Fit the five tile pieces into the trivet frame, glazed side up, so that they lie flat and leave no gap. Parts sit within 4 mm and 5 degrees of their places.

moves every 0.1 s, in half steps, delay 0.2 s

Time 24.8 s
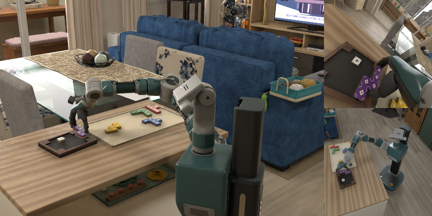C521 R407681674501600499430501572079t515502624i524595626m506596625r490543556l478542551e508635669

R502514496
R501508498
R501504498
R501502498
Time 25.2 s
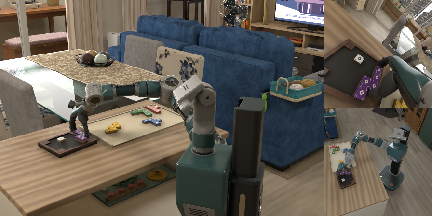C521 R407686673501600499430501571079t515502624i524595626m506596625r490543556l478542551e508637670

hold
hold
hold
Rt501506500i500497500m500497500
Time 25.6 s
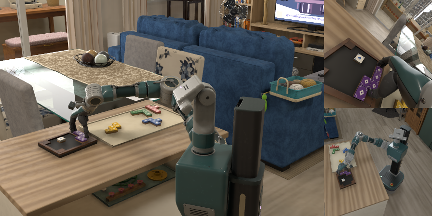C521 R407687673501600499430501571079t515502624i524595626m506596625r490543556l478542551e508637670

Rt500501500i500499500m500499500
Rt500499500i500501500m500501500
Rt500499500i500502500m500502500
Rt500498500i500503500m500503500
Rt500493500i500505500m500505500r500498503l500499501
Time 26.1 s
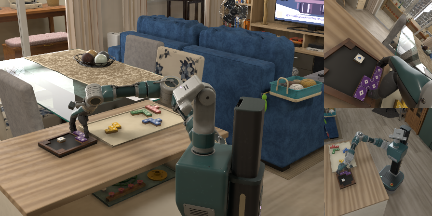C521 R407687673501600499430501571081t515500624i524596625m506596625r490543556l478542551e508637670

Rt500494500i500502500m500502500r500498506l501498505
Rm500501500r500499505l500499504
Rr500499503l501499506
Rr500500502
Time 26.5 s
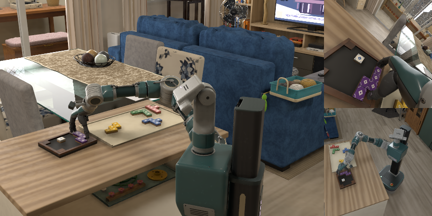C521 R407687673501600499430501571091t515494624i524600625m506600625r490541561l479540554e508637670

Rl501499504
Rr500500502l500500502
Rr500500502
Rl500500501
Rr500500502
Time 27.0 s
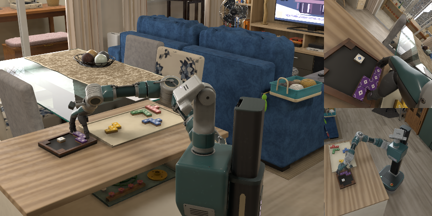C521 R407687673501600499430501571091t515494624i524599625m506600625r491541564l479539559e508637670

R502496496
R502490496e499488497
R501478498e499478497
R501466498e498470499
R501458498e497466501
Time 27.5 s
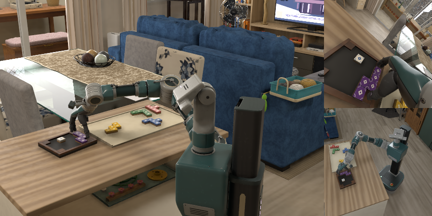C521 R407684673501600499430501571091t515494624i524599625m506600625r491541566l479539560e508634670

R502450496e498460499
R502452496e498460499
R501456498e497462501
R501456498e497460501
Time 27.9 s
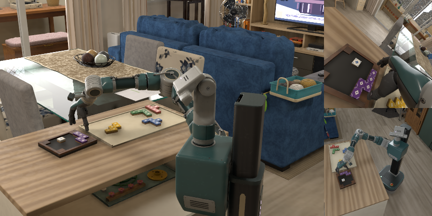C521 R407675673501600499430501571091t515494624i524599625m506600625r491541566l479539560e508626670

R501458498e497460501
R502458496e497460501
R502456496e497460501
R501454498e498458499
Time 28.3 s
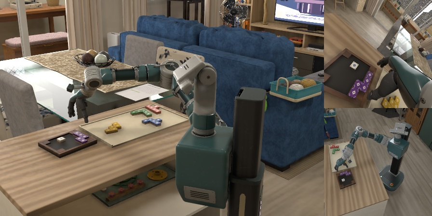C521 R407666673501600499430502571091t515494624i524599625m506600625r491541566l479539560e508617670

R501456498e498460499
R501458498e497462501
R502456496e497460501
R502456496e497460501
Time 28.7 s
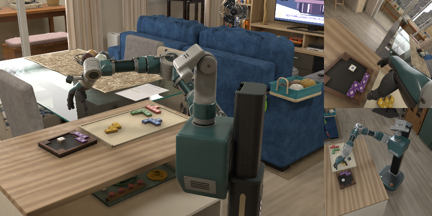C521 R407657673501600499430501571091t515494624i524599625m506600625r491541566l479539560e508608670

R502458496e497460501
R501456498e497460501
R501456498e497458501
R502452496e498456499
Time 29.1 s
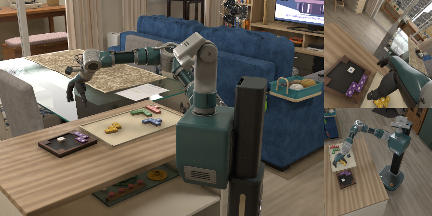C521 R407648673501600499430501571091t515494624i524599625m506600625r491541566l479539560e508599670

R502456496e498460499
R502460496e497464501
R501460498e497464501
R501458498e497462501
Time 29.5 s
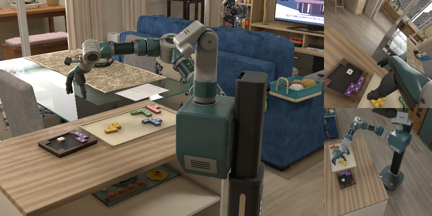C521 R407639673501600499430501571091t515494624i524599625m506600625r491541566l479539560e508590670

R502464496e497462501
R502474496e496468503
R501486498
hold
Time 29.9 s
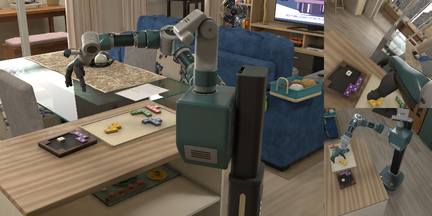C521 R407632673501600499430501571091t515494624i524599625m506600625r491541566l479539560e508582670

hold
R502496496
hold
hold
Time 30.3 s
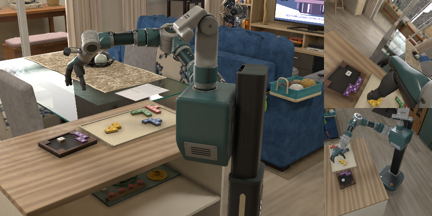C521 R407632674501600499430502571091t515494624i524599625m506600625r491541566l479539560e508581670

R514508512500502500500t500507500i500494500m500494500
R530518532500506500500t500512500i500489500m500489500
R550532554500508500500t500512500i500488500m500488500
R562538567500508500500t500512500i500489500m500488500e555524534
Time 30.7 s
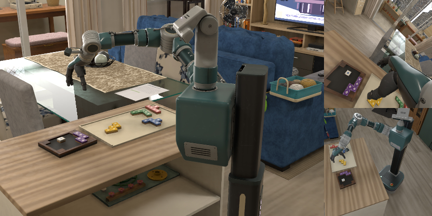C521 R410634677501600499431501572079t515500624i524593626m506595625r491541566l479539560e510583672

R568544572500510500500t500513500i500488500m500488500
R568544572502510501500t500512500i500488500m500488500e561546535
R567546574503510499500t500501500i500499500m500499500e560552532
R567546574501510498500t500505499i500498499m500497499r500500499l500500499e555544525
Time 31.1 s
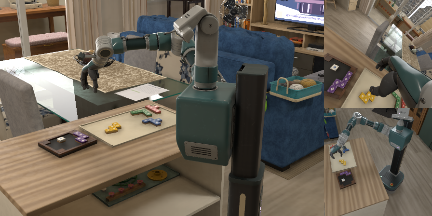C521 R423643692501600499436501577049t515515624i524579626m506580625r491541566l479539560e523589679

R565544573500510500500t500501500i500497500m500496500r500500501l501500500e556536518
R568546572500510500500t500504500m500495500l501500500
R567546574502510501500t500499500i500500501m500501500l500500501e553548515
R567548574502510501500t500505500i500498500m500499500r499500499l500500499
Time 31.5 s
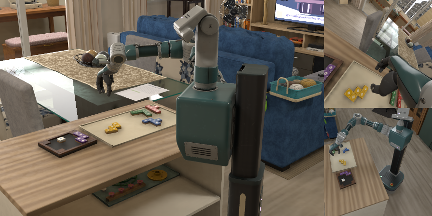C521 R437653708501600499442501581042t515518624i524575625m506575625r491540566l479539559e536598684

R567548574501510498500t500501500i500499500r499500500l499500500
R566548571501510498500t500503500i500497499
R566548571502510501500t500506499i499496499m500496499r500500498l500500499
R566550571502510501500t500499500i499500500m500499500r501500500l501500500
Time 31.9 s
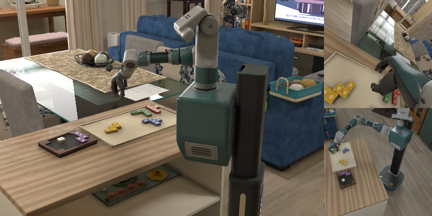C521 R451663724501600499448501585039t515520624i524574625m506574625r490540566l478539559e546606685

R564552571502510501500t500499500i500501500
R562554567502510501500r500500501
R552548555502508501500
R537538540501506498500
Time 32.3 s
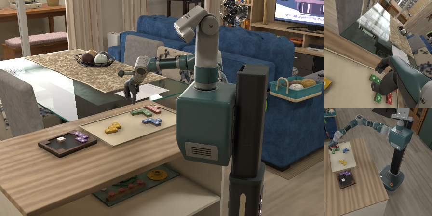C521 R464674740501600500454500589038t515521624i523573625m506573625r491540566l479539559e552612685

R524528524501504498500
R512520511
R507512504
R503502499
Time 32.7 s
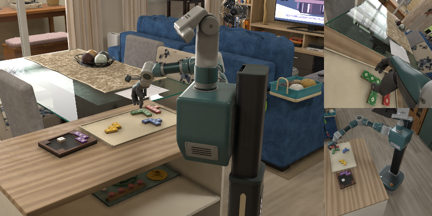C521 R470682746502600500457501590038t515520624i524573625m506573625r490540566l479539559e553614685

hold
hold
hold
R499514497
R499530497501500503500
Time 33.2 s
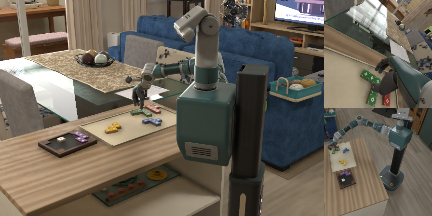C521 R470682747502600500457500590038t515520624i524573625m506573625r490540566l479539559e553614685

R499534497
R501522498
R501510498
R502502496
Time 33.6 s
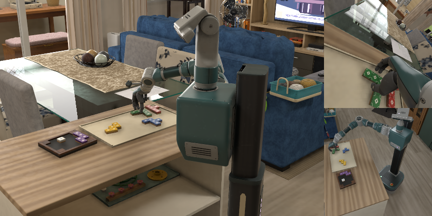C521 R470688747501600500457500590038t515520624i524573625m506573625r490540566l479539559e551615686

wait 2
Rt500502500i500498500m500498500
Rt500505500i500496500m500495500
hold
Rt500504500i500496500m500495500
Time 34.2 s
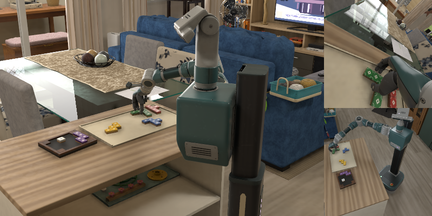C521 R470689747500600500457500590035t515522624i524572625m506571625r490540566l479539559e551615686

Rt500503500i500496500m500495500
Rt500503500m500495500
Rt500503500i500496500m500495500
Rt500499500i500496500m500501500
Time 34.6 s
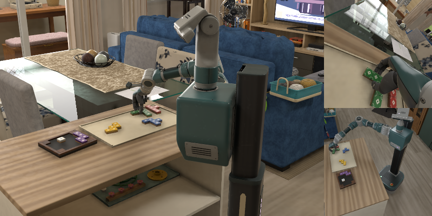C521 R470689747500600500457500590025t515526624i524567625m506566626r490540566l479539559e551615686

hold
Rt500504499i500501500m500497499
Rt501510498i500499499m500494498r500500498l500500499
Rt501514497i499497499m500492498r500500497l500500497
Ri499495499
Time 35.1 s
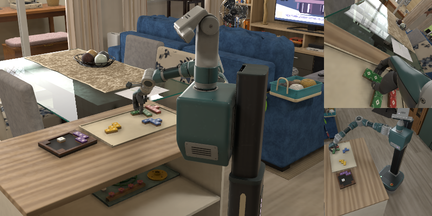C521 R470689747500600500457500590025t515525624i524565625m506565625r490540566l479539559e551615686

Rt501511498r500500497
R501492498r500500497l501501498
R501484498l501501498
R502474496t500511497r500500497l501501498
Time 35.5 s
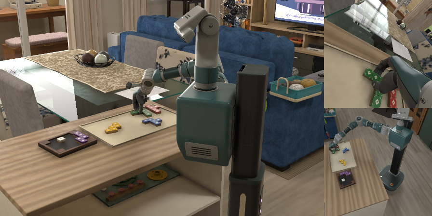C521 R470689747500600500457500590023t515527624i523565625m506565626r490540562l479539557e551615686

R500466496l500500498
R500474496r500501497l500500498
hold
Rr500501498l500501498
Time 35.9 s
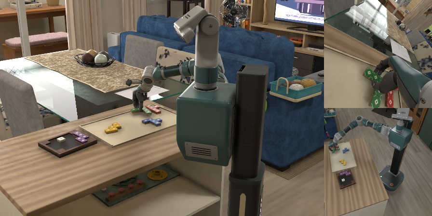C521 R469684747500600501457500590023t516527624i523565625m506565626r490540559l479540554e553614685

R501498498
R500494496
R488484484r499501499l500501499
R470474471500496500500
R444472448501492498500
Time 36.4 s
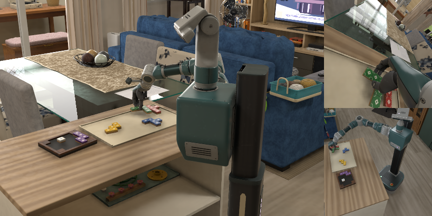C521 R469683746500600500457500590023t515527624i523565625m506565626r490541557l478541552e552614685

R426476431501490498500
R416480424499490497500e445478500
R416484424498490499500
R415486421500490500500
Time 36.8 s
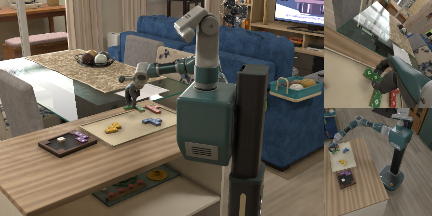C521 R457678735501600501452500588023t515527624i523565625m506565626r490542556l478542551e545611686

R418492420500488500500
R415492421500488500500
R414494423500490500500e425484487
R414496423500490500500
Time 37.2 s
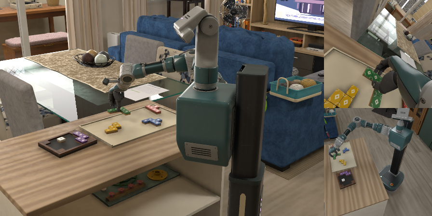C521 R439676719501600501445500583023t515527624i523565625m506565626r490542556l478542551e532609685

R416494424500488500500
R417498422501488498500
R417500422500490500500
R415502421500490500500e417498465
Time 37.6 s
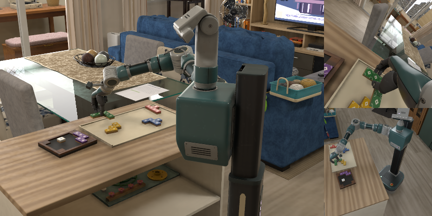C521 R421676703502600501438501579023t515527624i523565625m506565626r490542556l478542551e515607681

R416504424500488500500e415500459
R414504423502488501500e414506454
R420510425502490501500
R435512436500492500500
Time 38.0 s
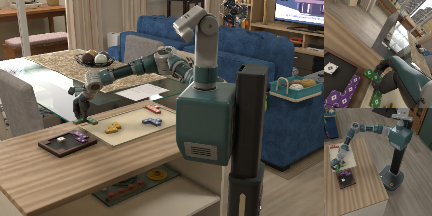C521 R402677687503600501432501574023t515527624i523565625m506565626r490542556l478542551e498607673

R451514451500494500500
R469514470502496501500
R483514482
R493510492
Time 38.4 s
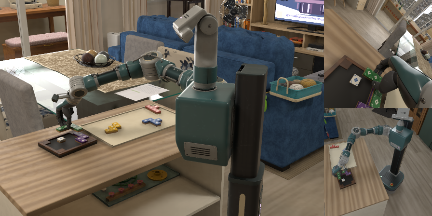C521 R389680675503600501428501570023t515527624i523565625m506565626r490542556l478542551e487610665

R498502495
hold
hold
hold
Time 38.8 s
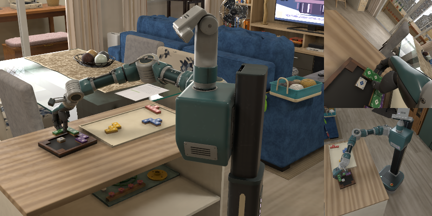C521 R388682674503600502428501569023t515527624i523565625m506565626r490542556l478542551e486611664

hold
R504504497
R504512497
R502516496
R502514496500498500500
R502508496
